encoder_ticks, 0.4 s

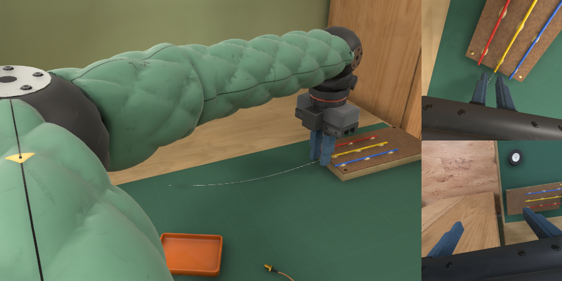R joints 116 61 -102 100 -76 99 -141, 752 -425 1017, 0 0 -100, 0 100 0, 110. L joints 97 12 -100 83 98 -83 168, 823 -132 813, 0 0 -100, -99 -15 0, 16. Torso joints 478. Camera 381 264 1202, 80 -30 -52, -38 -92 -6
3369,2747,891,3190,1181,3171,441,110,3154,2187,913,2988,3159,1107,3962,16,478

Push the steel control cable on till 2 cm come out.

3368,2747,891,3190,1180,3170,442,110,3154,2241,906,3023,3151,1116,3861,33,479
